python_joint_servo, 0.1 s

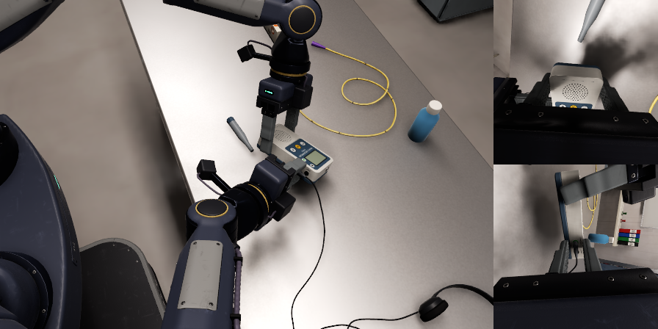R joints 46 55 50 121 6 -35 19, 565 -140 81, 83 35 -44, 40 17 90, 21. L joints -10 73 17 42 -8 80 -41, 579 -56 60, -29 -39 -87, 83 35 -43, 70. Torso joints 537. Camera 322 -425 688, 24 47 -85, 90 -44 1
right.servo_j([0.797, 0.962, 0.870, 2.110, 0.110, -0.610, 0.323])
right.gripper.move(0.021)
left.servo_j([-0.181, 1.282, 0.299, 0.740, -0.138, 1.402, -0.713])
left.gripper.move(0.070)
torso.move(0.537)

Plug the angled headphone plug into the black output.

right.servo_j([0.799, 0.961, 0.871, 2.111, 0.111, -0.608, 0.324])
right.gripper.move(0.000)
left.servo_j([-0.179, 1.281, 0.301, 0.741, -0.136, 1.400, -0.715])
left.gripper.move(0.060)
